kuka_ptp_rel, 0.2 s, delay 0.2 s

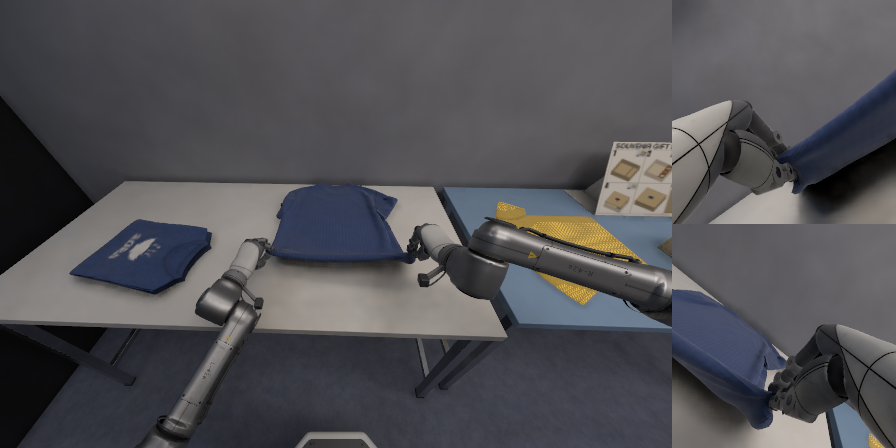R joints 38 69 -45 132 -163 63 -109, 577 -219 156, 43 6 -90, 89 13 44, 0, tips 17 39 135, 26 52 135, 7 56 138, -11 51 131. L joints -1 17 -18 109 -10 -18 27, 638 214 81, 73 -18 -65, -63 16 -76, 0, tips 18 -44 134, 26 -56 136, 6 -53 136, -11 -51 131. Torso joints 744. Base. Head 0 42. Camera 138 0 650, 74 0 -67, 0 -100 0

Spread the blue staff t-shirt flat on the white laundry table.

R: PTP_REL {A1 -10.35, A2 -7.87, A3 9.98, A4 0.66, A5 -0.24, A6 0.53, A7 -11.27}
L: PTP_REL {A1 -1.61, A2 -1.18, A3 0.67, A4 -0.82, A5 -0.59, A6 3.53, A7 -0.81}
